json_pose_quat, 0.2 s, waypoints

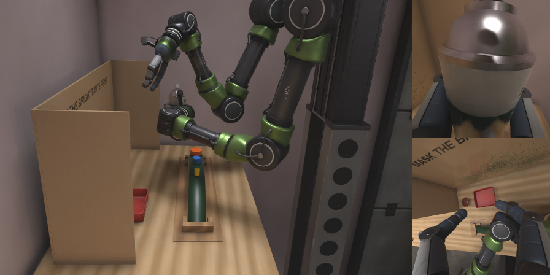R 495 12 388, 43 25 -87, -7 -95 -31, 50, tips 0 -34 145, 12 33 146, -12 33 147. L 422 -238 248, 25 -97 -6, -97 -25 0, 2, tips 0 11 142, 12 -8 143, -12 -7 142. Base. Camera 377 1068 609, -6 -93 -35, -100 5 4
{"right": {"position": [0.495, 0.012, 0.388], "rotation": [0.144, -0.964, 0.069, -0.214], "gripper": 0.050, "thumb": [0.000, -0.034, 0.145], "index": [0.012, 0.033, 0.146], "middle": [-0.012, 0.033, 0.147]}, "left": {"position": [0.422, -0.238, 0.248], "rotation": [0.421, 0.576, -0.445, 0.541], "gripper": 0.002, "thumb": [0.000, 0.011, 0.142], "index": [0.012, -0.008, 0.143], "middle": [-0.012, -0.007, 0.142]}, "base": [0.000, 0.000, 0.000]}

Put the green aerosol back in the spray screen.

{"right": {"position": [0.495, 0.012, 0.389]}, "left": {"position": [0.421, -0.238, 0.248], "rotation": [0.420, 0.578, -0.446, 0.540], "gripper": 0.000, "thumb": [0.000, -0.005, 0.134], "index": [0.012, -0.001, 0.140], "middle": [-0.012, -0.001, 0.140]}, "base": [0.046, 0.020, -0.005]}
